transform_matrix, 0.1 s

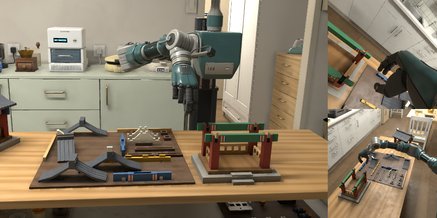R 684 -245 199, -1 -1 -100, 100 3 -1, 29, tips 15 25 125, 24 68 125, 6 69 126, -10 40 66, -21 39 60. Base. Camera 1752 -470 480, -96 13 -25, 13 99 3
matrix: -0.030 1.000 -0.009 0.684 0.999 0.030 -0.012 -0.245 -0.012 -0.009 -1.000 0.199; gripper: 0.029; thumb: 0.015 0.025 0.125; index: 0.024 0.068 0.125; middle: 0.006 0.069 0.126; ring: -0.010 0.040 0.066; little: -0.021 0.039 0.060
base: 0.000 0.000 0.000

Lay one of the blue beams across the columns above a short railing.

matrix: -0.030 0.999 -0.009 0.684 0.999 0.030 -0.013 -0.245 -0.012 -0.009 -1.000 0.199; index: 0.024 0.069 0.125; middle: 0.006 0.068 0.126
base: 0.002 -0.043 0.075
